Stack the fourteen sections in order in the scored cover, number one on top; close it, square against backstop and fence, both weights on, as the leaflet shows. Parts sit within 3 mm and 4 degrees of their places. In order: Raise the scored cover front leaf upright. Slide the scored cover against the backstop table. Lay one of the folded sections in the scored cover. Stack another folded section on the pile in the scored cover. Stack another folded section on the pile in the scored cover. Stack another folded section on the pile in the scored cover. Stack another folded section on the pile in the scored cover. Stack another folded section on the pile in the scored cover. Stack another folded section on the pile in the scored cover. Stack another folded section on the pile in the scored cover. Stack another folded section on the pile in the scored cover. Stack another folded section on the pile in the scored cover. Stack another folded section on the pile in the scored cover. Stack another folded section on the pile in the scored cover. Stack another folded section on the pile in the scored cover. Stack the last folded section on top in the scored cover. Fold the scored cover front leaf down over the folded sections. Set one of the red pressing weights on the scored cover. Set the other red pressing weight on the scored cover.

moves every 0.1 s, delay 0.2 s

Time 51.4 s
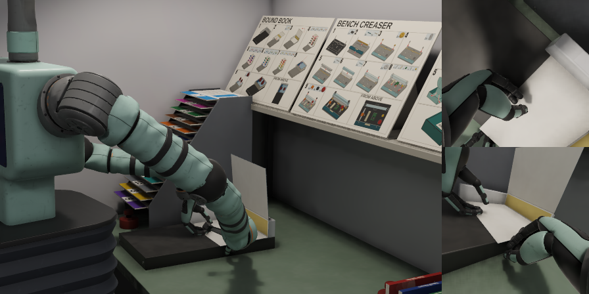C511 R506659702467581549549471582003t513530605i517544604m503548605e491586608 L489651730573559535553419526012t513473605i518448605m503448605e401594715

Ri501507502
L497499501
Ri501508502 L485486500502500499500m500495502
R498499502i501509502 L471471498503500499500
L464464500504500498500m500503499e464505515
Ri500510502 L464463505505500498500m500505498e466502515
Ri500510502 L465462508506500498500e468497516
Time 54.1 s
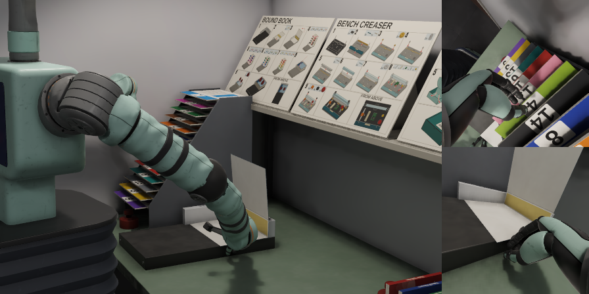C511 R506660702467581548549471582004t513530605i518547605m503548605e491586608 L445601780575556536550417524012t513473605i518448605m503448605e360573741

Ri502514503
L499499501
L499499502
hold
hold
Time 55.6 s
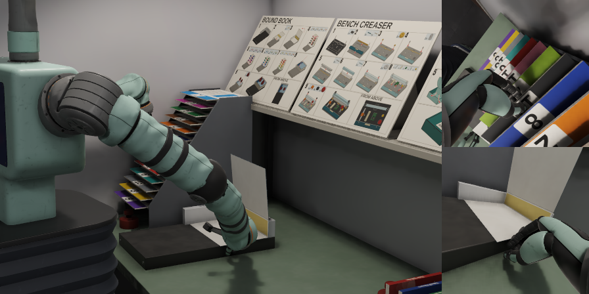C511 R506660702468581548549471582005t513530605i517548605m503548605e491586607 L454601785575554537548416524004t513469605i518453606m503452606e370573742

L497499500503500493500t502480491i499512494m501505496
Ri502514503 L489500496505500489500t504470484i498519490m501508494
L480501491507500485500t504470483i498520489m501510494e462522487
L472501487508500484500m500511494e454524481
L467501485508500484500e450523475
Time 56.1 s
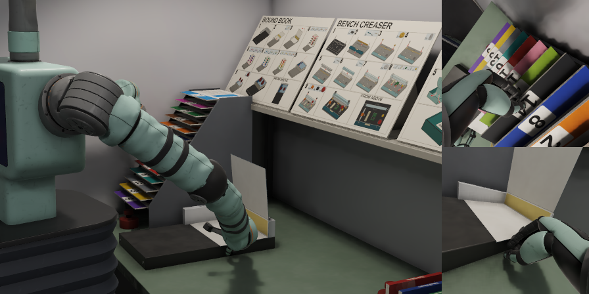C511 R506660702467581548549471582005t513530605i518548606m503548605e491586607 L450601783584535542531406515000t513465604i519455605m504454605e358580738

L463501483508501483500e448521469
L460501482507501484500t504472484e448520462
L458500480507500486500e452516460
L460499477506501489500m503508496e455510460
Ri502513501 L472498466503507493500e463501469
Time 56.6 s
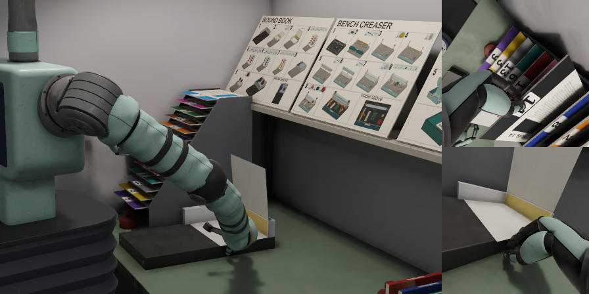C511 R506660701468581548549471582005t513530605i518549606m503548605e491586607 L430600773590503544503400501000t513466604i518456604m501456604e330591720

L486496456500513497500e471492480
L500496452499517500500e481490491
Ri502513502 L510497450499518501500t504470483i498517491
L517497450499516502500
L521497452499513503500e510504507
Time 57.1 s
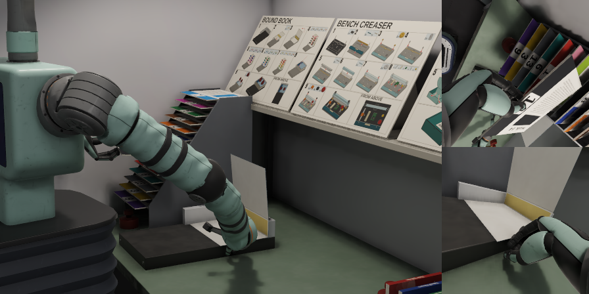C511 R506660701468581548550471582005t513530605i518548605m503548605e491586608 L425599748597498523498400499000t513466604i518457604m505456604e316588710

Ri501513503 L526498454499508503500e523515507
L530500457499502503500e533522507
L532509468500497503500e540529499
Ri502512503 L533518479500494502500e542534488
L533523484499493501500e541532481
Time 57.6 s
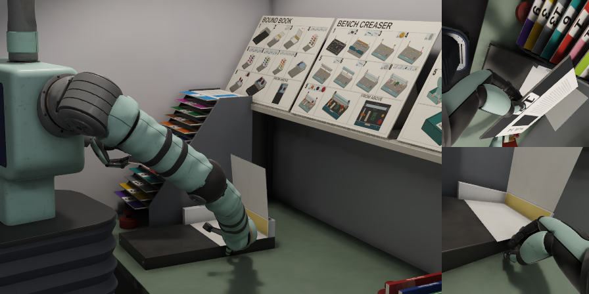C511 R506660701468581548550471582005t513530605i517549605m503548605e491586608 L440601724599504514504400500000t513466604i517457604m505456604e330597712

L532524487499493501500e539528478
L531524490499492502500
L530525492499492502500
L529526495499492502500
Ri501511501 L529527498499493502500
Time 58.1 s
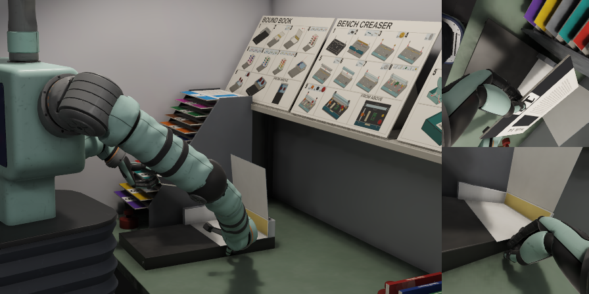C511 R506660701468581548549471582005t513530605i518549606m503548605e491586608 L459614718596507528507400502000t513466604i517457604m505456604e352612702

L528528500499493503500e531508484
L527528502499493503500
L527528504499493503500
L524526507499493503500
L513517505
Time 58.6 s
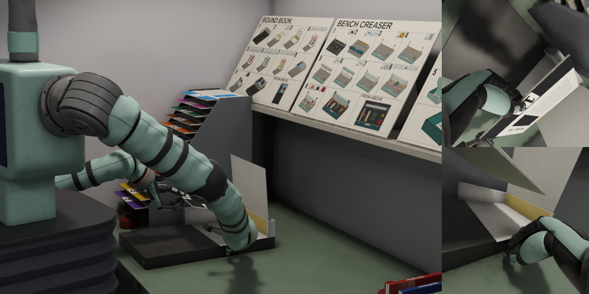C511 R506660701468581548549471582005t513530605i518548605m503548605e491586608 L476630718591512540511401504000t513466604i517457604m505456604e369615695

Ri502512503 L502506503499499501500
hold
hold
L498499501
hold
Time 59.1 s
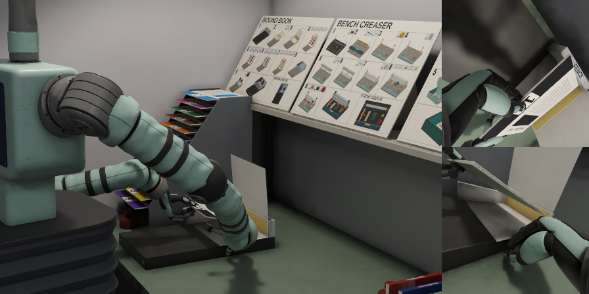C511 R506660701468581548549471582005t513530605i518549606m503548605e491586607 L479634719589514543513401506000t513466604i517457604m505456604e374615694

L501506502498499503500
Ri501511502 L505517506494498510500e518493511
L509523509492498514500e527488520
L511523511491499516500e531484521
L511518511492499515500e532484515
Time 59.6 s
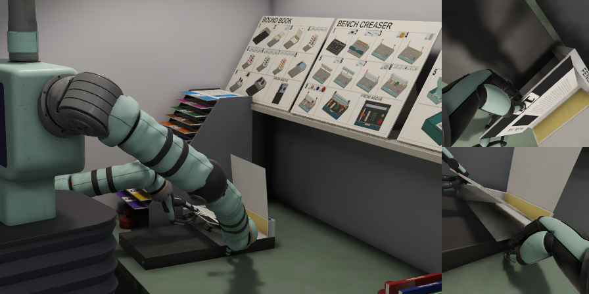C511 R506660701468581548549471582005t513530605i518549606m503548605e491586608 L482642721585529544525404513000t513466604i517457604m505456604e380612698

L510512510493500513500e530484511
Ri501511501 L510509508494500511500e528483512
L509506508495500510500e527480513
L507503507496500508500t502484493i500510496m499505498e522483510
L503500504497500506500t500501501i500501500m500501500
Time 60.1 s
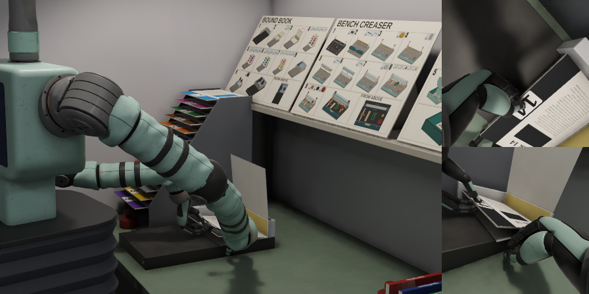C511 R506660702467581548549471582005t513530605i518548605m503548605e491586608 L488650726575553540547415525000t513465604i517455605m505454605e396603706

Ri502512503 L499499502498500504500t500502500i499500499m500500499
L499498502498500503500t500502500i499500499m501500499e506494504
L500499502498500503500t500502500i500499499m501499499e507492506
L500498501498500503500t500503500i500499500m500498500e507492505
L499498501498500503500t500504500i500497500m500496500e506493503
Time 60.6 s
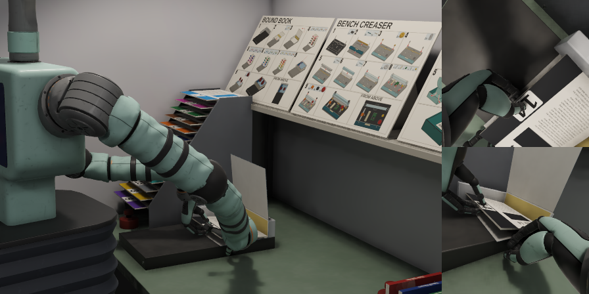C511 R506660701468581548550471582005t513530605i518549605m503548605e491587607 L489651727571560537553420528003t513468604i517452605m505452605e401599708

L499498501499500503500
Ri501511503 L487499505499500502500m500499500
L465499511
L461499512
L479499506
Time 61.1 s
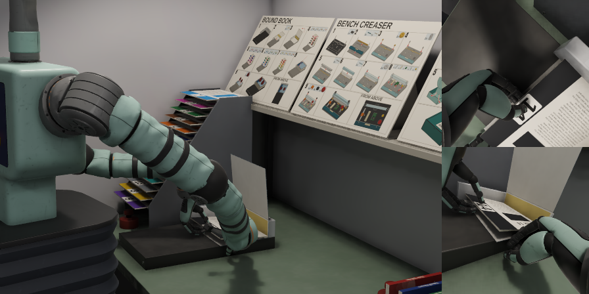C511 R507660702467581548549471582005t513530605i518548606m503548605e491586607 L486651728568564536557423530010t513472604i517449605m505449605e401597710

L495499502t500501500m499500500
hold
hold
L501492493498502505500i500499500m499499500
Ri501510501 L500485487497503508500
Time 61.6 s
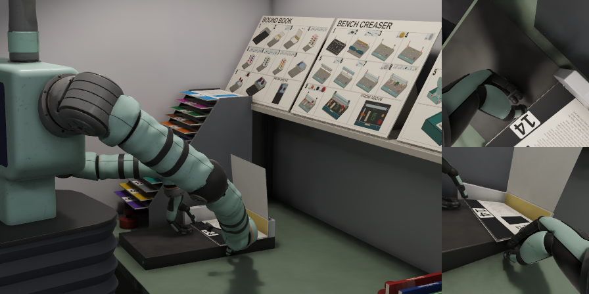C511 R506660702467581548549471582005t513530605i518548606m503548605e491586608 L478651730568564536557423530011t512472604i517449605m504449605e392600713

L489482491500502505500
L476480497504501500500
L463480503507501496500
L456480507509501493500e451511507
L454480509509501492500e447508505
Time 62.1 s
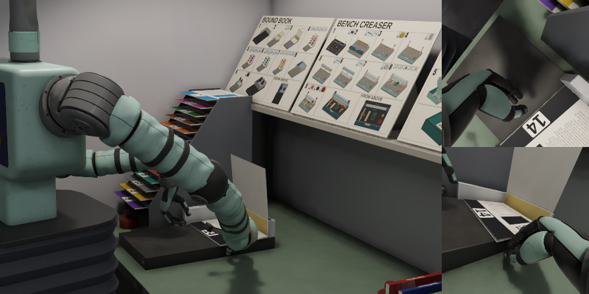C511 R506660702467581548549471582005t513530605i518548605m503548605e491586608 L472643726565567535562426526012t512473604i517448605m503448605e389601714

L454480509509501492500e447502505
Ri502511503 L456481512508501493500e448497506
L458484516506500494500
L462488522503500495500
L466491529500500497500
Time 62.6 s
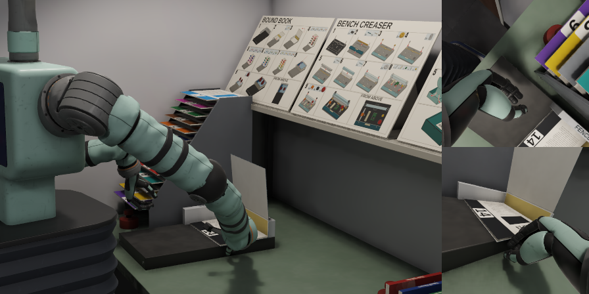C511 R506660701468581548550471582005t513530605i518549606m503548605e491586608 L445631733575550544551414511012t512473604i517448605m503448605e355602718

L470496536497500499500e469481510
L474499541494499500500e477481510
L477501542493499501500e484481512
Ri502510501 L480502542493500502500e490483511
L485502539494500502500e497488509
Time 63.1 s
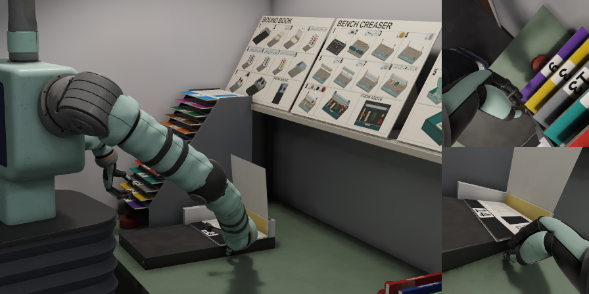C511 R506660702468581548550471582005t513530605i518548606m503548605e491586608 L430629752575551541549415518012t512473604i517448605m503448605e339592724

L489501534495499501500
L494502529
L499502523499500500500
L500500512
Ri501511503 L499499504
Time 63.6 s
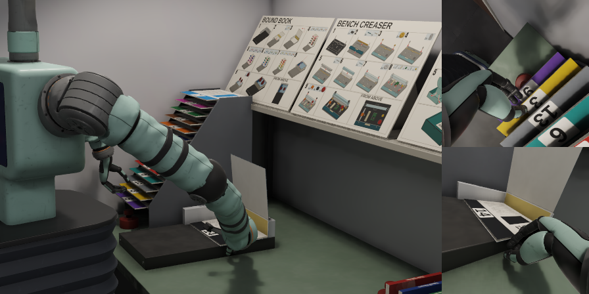C511 R506660702468581548550471582005t513530605i518547605m503548605e491586608 L426631770575556536550417525012t512473604i517448605m503448605e340587729

R496497503
hold
L501500500
Ri502511502 L510500505
L519499510
L518499509
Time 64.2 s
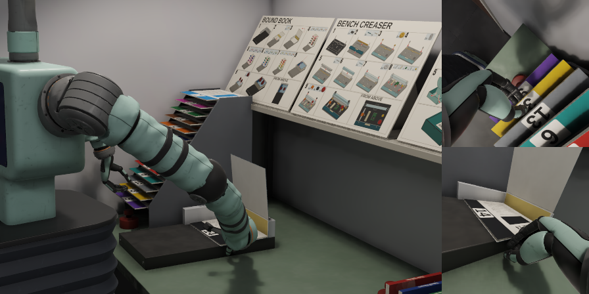C511 R506660702468581548550471582005t513530605i518548605m503548605e491586608 L426631771574556536550417525012t512473604i517448605m503448605e341587729

L512499506t500499500i500502500m500503500
Lt500496500i500504500m500505500
L499499501501500498500i500505500m500505500
L499499500502500496500i500505500m500506500
L499499500503500495500t500497501i500505500m500506500
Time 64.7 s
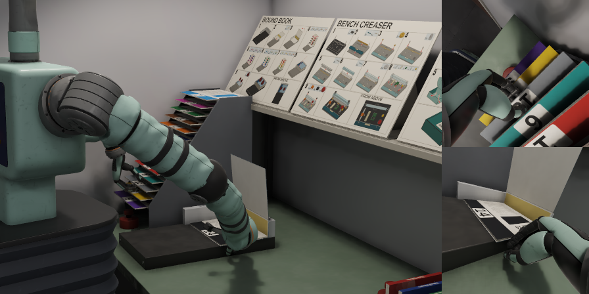C511 R507660702468581548550471582005t513530605i518547605m503548605e491586607 L434631775574556536550417525008t513471604i517450605m503450606e349587731

L499499500503500494500t500501501i500506500m500501500
L497499499503500493500t501494498i500504498m500502498
Ri501512503 L489499495505500489500t502481491i499511494m501506496e479512483
L480501491507500485500t504471485i499516491m501510495
L472501488508499484500t504472484i499517490m501510494
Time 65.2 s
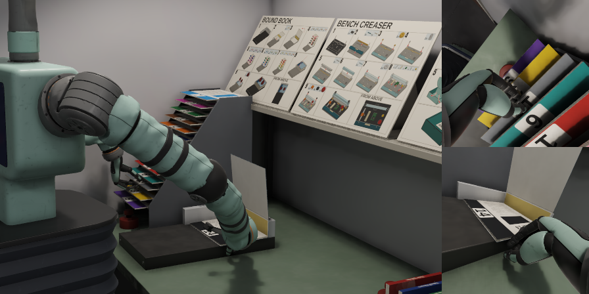C511 R507660702468581548550471582005t513530605i518548605m503548605e492586607 L433631775580544539540410519001t513469605i518456605m503455605e342591726

L466501485508499483500t504473485i499518490m500511494e454502467
L462501483508500483500m499511494e449489471
Ri502511501 L459500481509500484500e449477476
L458500479508500486500i498517491e453471480
L460498476505502488500e460468484
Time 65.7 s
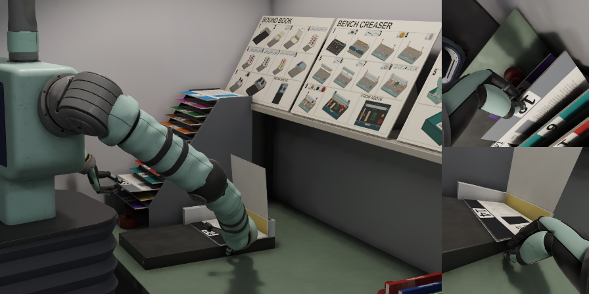C511 R506660702468581548550471582005t513530605i517549606m503548605e491586608 L417631767589512545511401505000t513467603i518457604m503456604e317589710

L472497465502508493500m502508496e469463494
L486496455501513497500e480461505
L499497450500517500500e491466513
L509497449499518501500e499476516
L516497450499516502500e506489515
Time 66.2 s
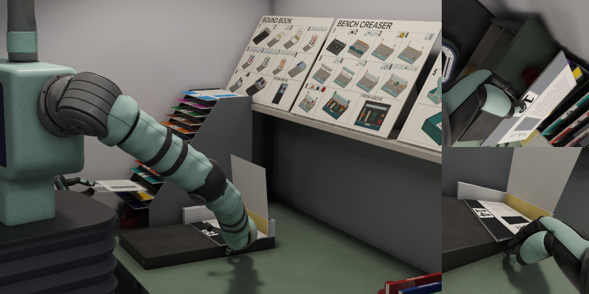C511 R506659701468581548550471582005t513530605i518548605m503548605e491586608 L403629747595497533498400499000t514467604i518457604m502458604e302571708

L521497451499513502500e508502510
L526497454499508503500
L531498457499502504500t502472484
Ri502511503 L538499470500497503500
L545501484500494501500e534556484
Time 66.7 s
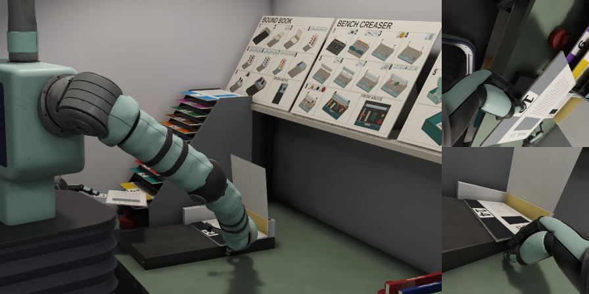C511 R506660701468581548550471582005t513530605i518548605m503548605e491586608 L415629720599503512503400500000t514467604i518457604m502458604e307578709

L548502491499493501500e543554483
L548502493499492501500e548548485
L547502496499492501500e552540486
L545502499499492502500e553532487
L544502501499493502500e554525489
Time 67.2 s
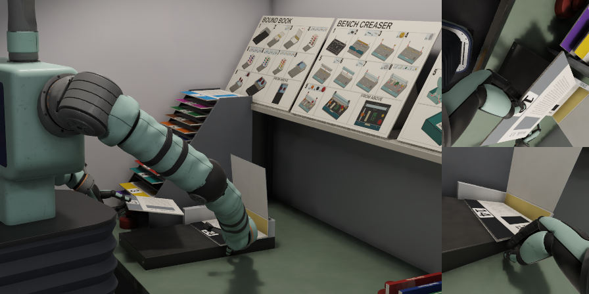C511 R506660702468581548550471582005t513530605i518548606m503548605e492586608 L441630712597505524505400501000t513467604i518457604m501458604e331605701

L544503505499493503500e553519491
Ri501510501 L543504508499493503500e553513493
L542504511499493503500
L541504514499493503500
L538504514499493503500
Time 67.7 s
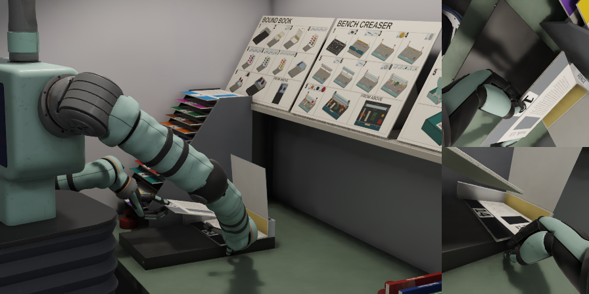C511 R506660702468581548550471582005t513530605i518548606m503548605e492586608 L464633714593510536509401504000t513467604i518457604m501458604e355614697

L522502509
L505500504t501471483
hold
Ri501511503
hold
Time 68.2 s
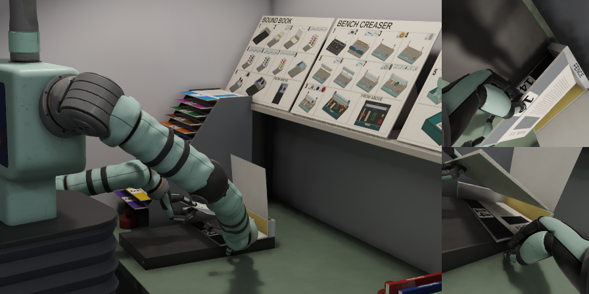C511 R506660702467581548549471582005t513530605i518547605m503548605e492586607 L480635719589514544513401506000t513467604i518457604m501458604e374614697

Ri502511503
L498499502
L497499503
hold
hold
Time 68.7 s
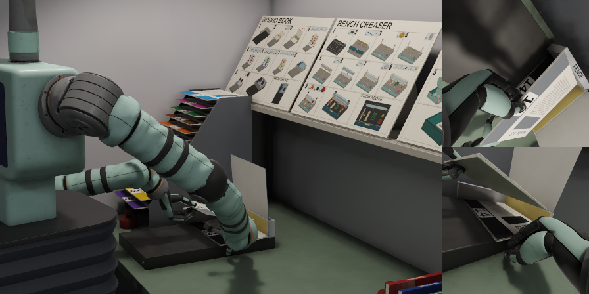C511 R507660702467581548550471582005t513530605i518549606m503548605e492586607 L479635720589514544513401506000t512467604i518457604m501458604e373614697

hold
Ri501510501 L504509504498500507500
L509519507496499515500
L511521509494499517500
L512519510493500516500e533485514
L511515510492500514500m503509496e531481519
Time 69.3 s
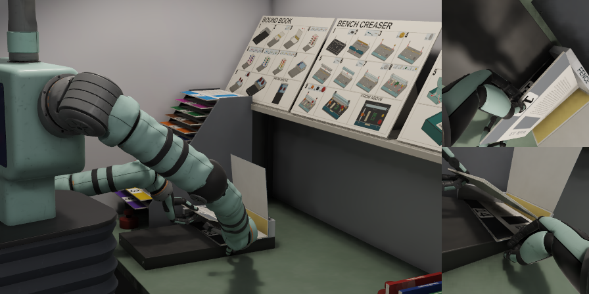C511 R506660702468581548550471582005t513530605i518548605m503548605e492586608 L482641722585529544527404510000t512467604i518457604m501458604e383611699

L509510510492500511500e528481517
L509507509493500509500e527482512
L509505508493500508500t501479490i498514493m499507496e525483509
Ri502511503 L505502506495500507500t500493498i499505498m498503499e518487506
L500499503497500505500t500501500i499500499m499500499
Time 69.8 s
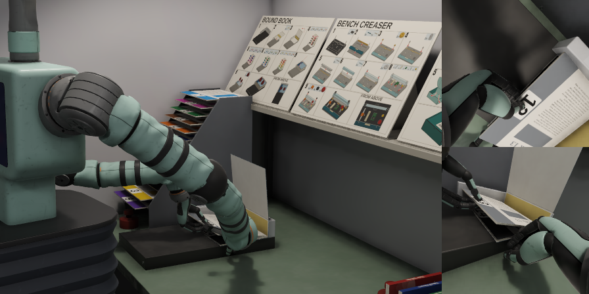C511 R506660702468581548550471582005t513530605i518548605m503548605e491586607 L488649726577551538546414521000t512466603i518456605m506456606e395603706

L499498502499500503500t500502500i499499499m500500499
L499499502499500503500t500502500i500499500m500499499e507493504
Ri501510502 L499499502498500503500t500503500i500499500m500499499e507491506
L499498502498500503500t500504500i500498500m500497500e507492505
L499498501499500503500t500504500i499498500m500497500e507494503
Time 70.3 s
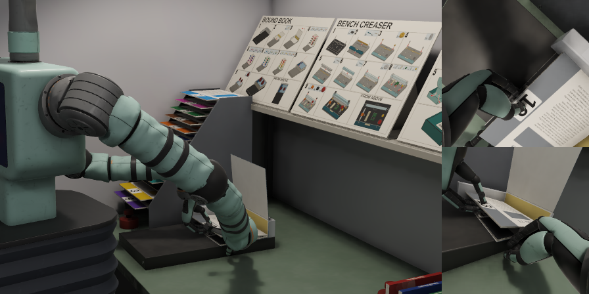C511 R507660702468581548550471582005t513530605i518548606m503548605e491586607 L490650727571561535555421526003t512468603i519452605m505453606e402598709

L496498502499500502500t500501500m500498500
L477498507499500501500
L459499512i500500499
L469499509t500499500m500501500
L488499504t500500501i500499500m500499500
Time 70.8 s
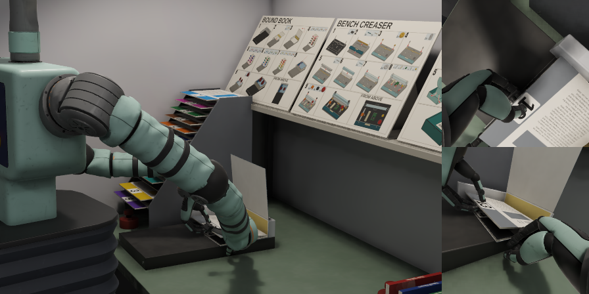C511 R507660702467581548549471582005t513530605i518548606m503548605e492586607 L484650729569564534558423528008t512471603i518450605m505450605e394600712

Lt500501501m499498500
Li500499501
Lt501501501i500499501
Ri502510501
hold
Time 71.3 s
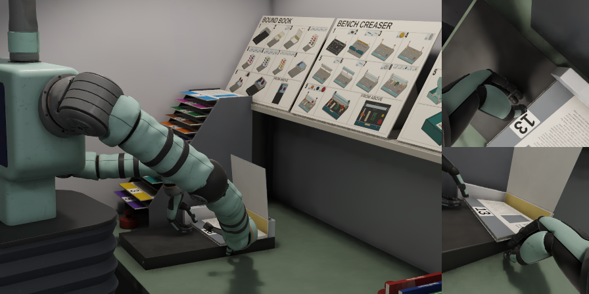C511 R506660702467581548549471582005t513530605i518548606m503548605e492586607 L479650731569564534558423528010t512472604i518449605m504448605e392600713

Lt500501500
L498498500
hold
Ri501511503
hold
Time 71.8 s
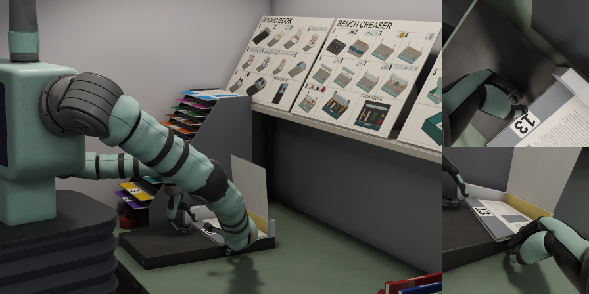C511 R507660702467581548550471582005t513530605i518547604m503548605e492586607 L478650731569564534558423528012t513473605i518449606m504448605e391601713

Ri501511503 L500495497499500503500
R497497504 L503487489497500507500
L501478490498500507500
L492470498502500503500
L483463506505500498500
Ri502512502 L477459512507500494500e477503510
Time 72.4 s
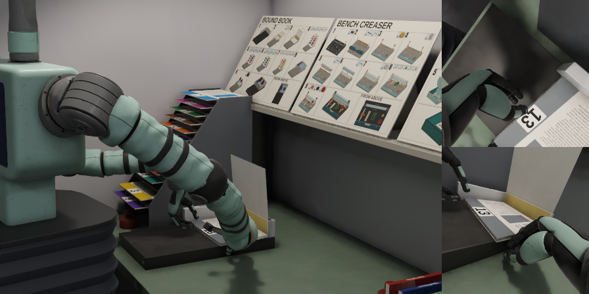C511 R507660702467581548549471582005t513530605i518547605m503548605e491586608 L479643727564570533564429529012t513473605i518449606m504448605e394599714

L475458516508501493500e475502511
L475457516509501493500
L475457516509501493500
L476458517508501493500
Ri501513503 L478460521506500494500e482491514
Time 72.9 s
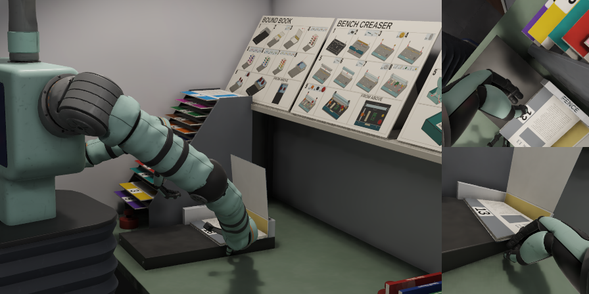C511 R507660702468581548549471582005t513530605i518547605m503548605e491586608 L467620734571557541555418517012t513473605i518449606m504448605e380599721

L481463526504500495500e486489514
L485466531e491485517
L490469537499500499500e496481518
L494472542496499500500e501478518
L497474545494499501500e506476517
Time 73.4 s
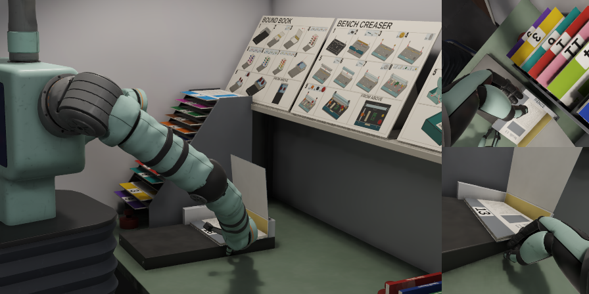C511 R506660702468581548549471582005t513530605i518548606m503548605e492586608 L458601746576547545548413510012t513473605i518449606m504448605e374593728

R497498503i502513502 L498475546493500501500e509475516
L498476545493500501500e511475514
L498480542495499501500e513477511
L499484537496499501500e515480508
L501489532497499500500
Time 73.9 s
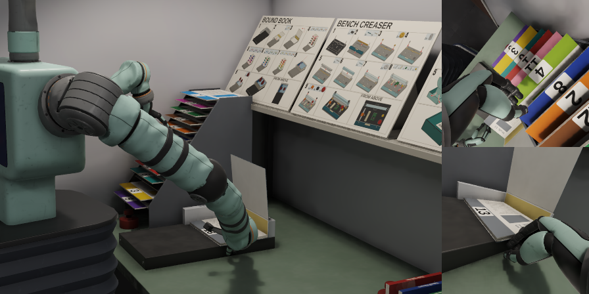C511 R507660702468581548549471582005t513530605i518547605m503548605e491586608 L457586772575554538550416521012t513473605i518449606m504448605e379577738

L503495528499500500500
Ri502514503 L502499519500500500500
L500500508
hold
hold
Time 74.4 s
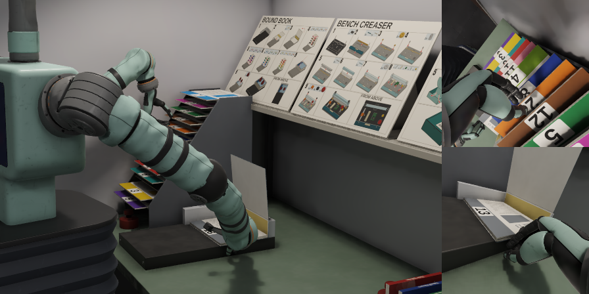C511 R507660702468581548549471582005t513530605i518547605m503548605e491586608 L458583786574556536550417525012t513473605i518449606m504448605e384571740

hold
Ri501513502
hold
L499500501
hold
hold
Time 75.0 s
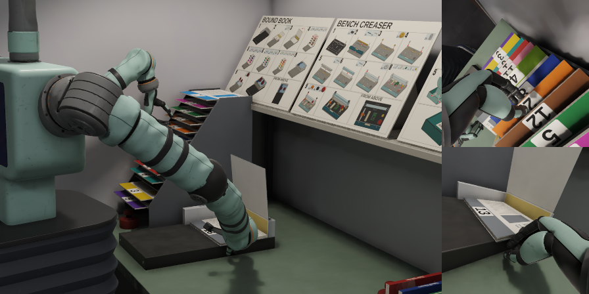C511 R507660702468581548549471582005t513530605i518548605m503548605e491586608 L458583787574556537550417525012t513473605i518449606m504448605e384572740

hold
L511499506
L521499511
L519499509
L511499506t500497500i500504500m500503500
Ri502514502 L505499503t500495500i500506500m500505500
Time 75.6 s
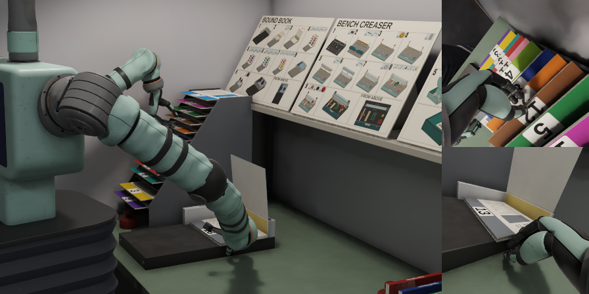C511 R507660702468581548549471582005t513530605i517548605m503548605e491586608 L463583789574556536550417525012t513473605i518449606m504448605e390569739

L500499501501500498500t500495500i500507500m500506500
L498498501502500496500t500495500i500501499m500506500
L498499501503499494500t500499500m500506500
L498499500503500493500t501488496i499510497m500503498
L497499499503500493500t503477489i498518493m500507495
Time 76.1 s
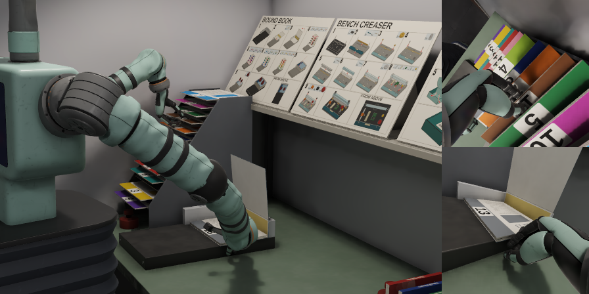C511 R507660702468581548549471582005t513530605i518548605m503548605e491586608 L466583791576552538547415523003t513469605i518453606m504454606e391569739

L489500496505500490500t504469483i498523489m501510493
L480501492507500486500t504471484i497521489
L472501488508500484500t504471484i496522489m500510494e459537488
L467501485508501483500e456538483
L463501483507501483500e453536478
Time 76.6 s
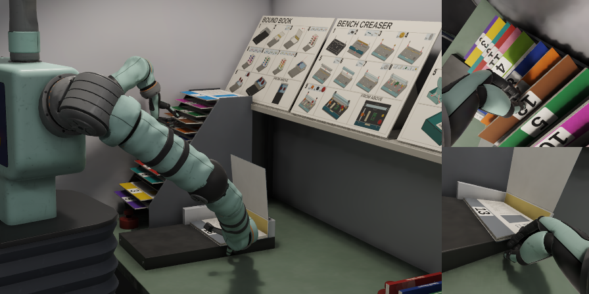C511 R507660702467581548549471582005t513530605i518548605m503548605e491586608 L461583788585532543529405514000t513466604i518456605m505456605e376583736

Ri501514503 L460501482507500484500e453533472
L458499480507500486500e456528469
L461498477505502489500e460522469
L472498467502507494500e466513476
L486497457501513498500m503508496e473505485
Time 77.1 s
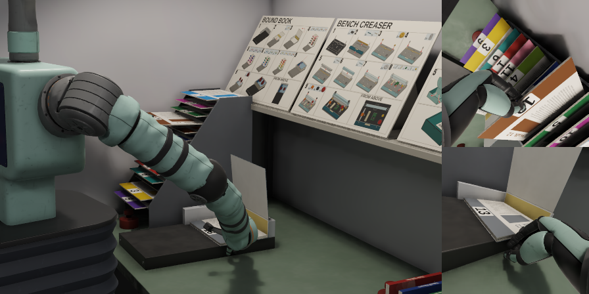C511 R507660702468581548549471582005t513530605i517549606m503548605e491586608 L440582777590501544501400500000t512467604i518458605m501457604e351599721

Ri502513502 L500497452500517500500e483501493
L510497450499518501500e492498499
L517496451499516502500e501498504
L521497452499513503500e510498507
Ri502513503 L526498453499508503500e520499509
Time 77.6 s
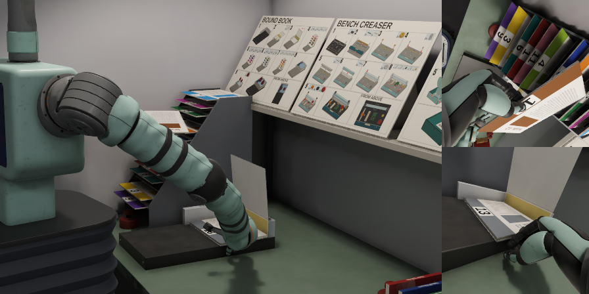C511 R507660702468581548549471582005t513530605i518548605m503548605e491586608 L438581752598499521499400499000t512467604i518458605m505456604e343600717

L529501457499503503500e529502507
L529515466499498503500e530512494
Ri502512502 L527529474499494502500e526521478
L524535479499492501500i498519489m498508496e522524469
Ri502512501 L523538482499492501500t506469482e518521467
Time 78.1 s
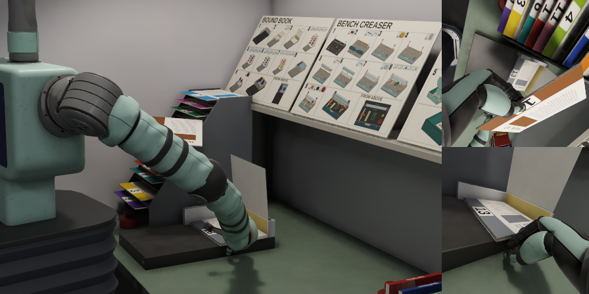C511 R507660702468581548549471582005t513530605i518549606m503548605e491586608 L454585729599504515504400500000t512468604i518459605m506456604e356605715

L523539485500492501500e516517470
L522539487500492502500e515513473
L520540490499493502500e514510477
L519540493499493502500t507469483m502507497e513507480
L518541497499493503500e514505484
